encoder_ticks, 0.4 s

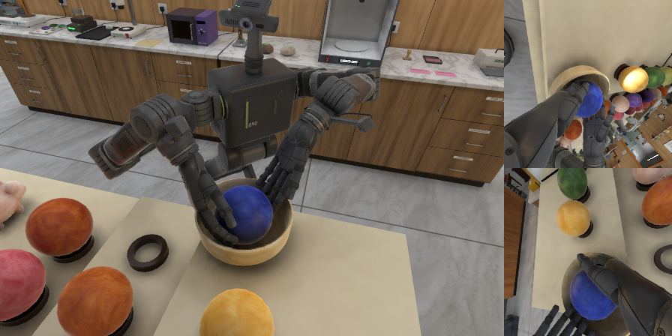R joints 93 64 -50 90 -88 90 -66, 532 -323 174, 36 83 -43, 47 -56 -68, 24, tips 68 88 87, 31 119 115, 7 133 119, -21 131 110, -46 108 97. L joints 114 -4 -84 57 126 -48 149, 519 -275 229, 7 -99 11, -13 10 99, 37, tips 54 -102 77, 30 -146 94, 4 -161 92, -18 -147 95, -40 -122 85. Torso joints 282. Camera 887 -513 593, -67 39 -64, 50 87 1
3109,2772,1483,3075,1051,3067,1293,24,68,88,87,31,119,115,7,133,119,-21,131,110,-46,108,97,3344,2007,1088,2699,3477,1503,3747,37,54,-102,77,30,-146,94,4,-161,92,-18,-147,95,-40,-122,85,282

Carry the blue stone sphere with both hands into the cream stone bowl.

3148,2735,1470,3054,1017,3105,1279,22,69,87,87,30,119,116,6,128,122,-20,121,116,-44,102,101,3357,2017,1098,2728,3476,1505,3753,22,54,-102,78,25,-144,97,6,-154,102,-16,-146,97,-40,-122,85,282
